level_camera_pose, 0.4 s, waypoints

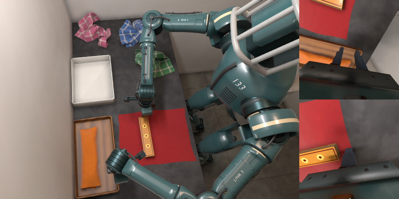R 37 1050 415, 0 100 -1, -16 1 99, 0. L -57 959 125, 0 100 -1, 20 -1 -98, 35. Camera 1063, 5 91 42, 100 -6 0
R509762354500600499484501599000 L486740281500600499520499402035

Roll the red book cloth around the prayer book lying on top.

R509763359500600500484500599000
